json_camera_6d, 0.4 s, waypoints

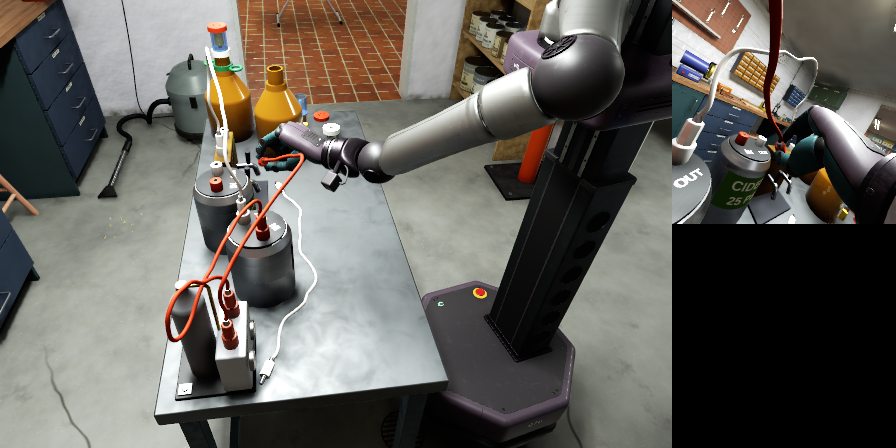R -141 -126 919, -72 33 61, -56 -80 -22, 4, tips 15 34 123, 16 60 124, 7 45 63, -10 43 56, -22 42 51. Base. Camera 726, 0 -76 -65
{"arm": {"position": [-0.141, -0.126, 0.919], "rotation": [-0.417, 0.501, -0.758, -0.557, -0.800, -0.222], "gripper": 0.004, "thumb": [0.015, 0.034, 0.123], "index": [0.016, 0.060, 0.124], "middle": [0.007, 0.045, 0.063], "ring": [-0.010, 0.043, 0.056], "little": [-0.022, 0.042, 0.051]}, "base": [0.000, 0.000, 0.000]}

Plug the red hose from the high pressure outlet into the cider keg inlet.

{"arm": {"position": [-0.203, -0.142, 0.897], "rotation": [-0.325, 0.299, -0.897, -0.668, -0.744, -0.006], "gripper": 0.000, "thumb": [0.019, 0.063, 0.110], "index": [0.021, 0.031, 0.110], "middle": [0.006, 0.045, 0.063], "ring": [-0.011, 0.043, 0.056], "little": [-0.021, 0.042, 0.051]}, "base": [0.000, 0.000, 0.000]}
